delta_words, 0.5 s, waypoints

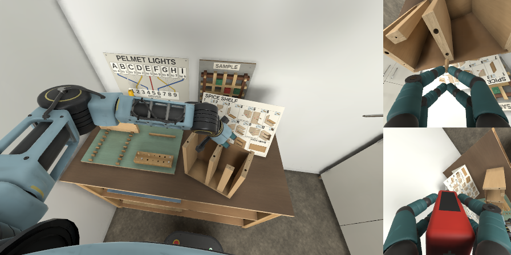R 437 188 179, 8 78 62, -72 48 -50, 33, tips 19 -23 130, 19 26 130, -19 24 130, -19 -25 131. L 122 479 331, 41 84 35, -64 -1 77, 3, tips 18 8 131, 19 -11 131, -19 -6 130, -19 6 130. Base. Head 8 52. Camera 816, 0 79 62, 100 0 0

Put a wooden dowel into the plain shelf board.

R left 1 up 1 tipaway 0 close 15t499537480i501445455m501448460r501554455 L left 1 down 2 tipaway 0 close 3t500497499i499505498m500503499r500497499 B500500500
